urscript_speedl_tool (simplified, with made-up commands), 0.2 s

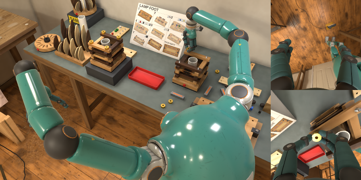R 278 922 1213, 1 100 0, 43 -1 -90, 15, tips 0 -17 145, 12 15 146, -12 16 146. L -391 754 601, 0 100 1, 84 -1 54, 126, tips 0 75 145, 12 -74 147, -12 -74 147. Base. Camera 1112, -4 73 69, 100 5 0

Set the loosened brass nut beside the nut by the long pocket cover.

right: speedl(in_tool([0.000, 0.001, -0.039, 0.00, 0.00, 0.00]), a=5)
right: rq_move(253)
right: set_thumb([0.000, 0.000, 0.000])
right: set_index([0.000, 0.000, 0.000])
right: set_middle([0.000, 0.000, 0.000])
left: speedl(in_tool([0.000, 0.000, 0.000, 0.00, 0.00, 0.00]), a=5)
left: rq_move(0)
left: set_thumb([0.000, 0.000, 0.000])
left: set_index([0.000, 0.000, 0.000])
left: set_middle([0.000, 0.000, 0.000])
set_base([0.000, 0.000, 0.00])
